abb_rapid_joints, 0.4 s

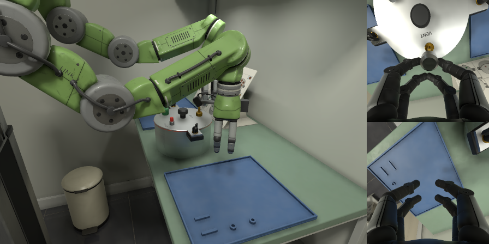R joints -1 -7 40 79 122 146 70, 480 -190 149, 0 0 -100, 61 79 0, 30, tips 19 -23 146, 18 23 146, -18 23 146, -18 -22 146. L joints -14 24 27 58 126 140 25, 587 69 189, 0 0 -100, 42 91 -1, 28, tips 19 24 146, 18 -20 146, -18 -6 145, -18 3 146. Torso joints 845. Base. Camera 141 -639 465, 39 83 -41, 90 -43 -1
T_ROB_R: MoveAbsJ [-1.1,-7.0,39.8,79.0,121.7,145.6,70.4], vmax, fine, tool0;
T_ROB_R: g_MoveTo 30.0;
T_ROB_R: Set_thumb [18.5,-23.1,146.2];
T_ROB_R: Set_index [18.4,22.9,146.3];
T_ROB_R: Set_middle [-18.4,22.6,146.3];
T_ROB_R: Set_ring [-18.4,-22.5,146.2];
T_ROB_L: MoveAbsJ [-14.2,23.7,26.9,58.2,126.5,139.8,25.4], vmax, fine, tool0;
T_ROB_L: g_MoveTo 28.0;
T_ROB_L: Set_thumb [18.8,24.4,145.8];
T_ROB_L: Set_index [18.4,-19.7,145.9];
T_ROB_L: Set_middle [-18.4,-5.9,145.4];
T_ROB_L: Set_ring [-18.4,3.1,145.8];
Set_torso [844.7];
Set_base [0.0,0.0,0.0];

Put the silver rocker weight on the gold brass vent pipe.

T_ROB_R: Set_thumb [18.4,-23.2,146.1];
T_ROB_R: Set_index [18.4,22.6,146.2];
T_ROB_R: Set_middle [-18.4,22.7,146.3];
T_ROB_R: Set_ring [-18.4,-22.6,146.2];
T_ROB_L: MoveAbsJ [-14.0,22.6,27.7,58.9,125.9,140.5,24.7], vmax, fine, tool0;
T_ROB_L: g_MoveTo 13.1;
T_ROB_L: Set_thumb [18.5,-6.9,131.3];
T_ROB_L: Set_index [18.4,22.7,119.9];
T_ROB_L: Set_middle [-18.4,33.4,115.1];
T_ROB_L: Set_ring [-18.4,-37.0,112.9];
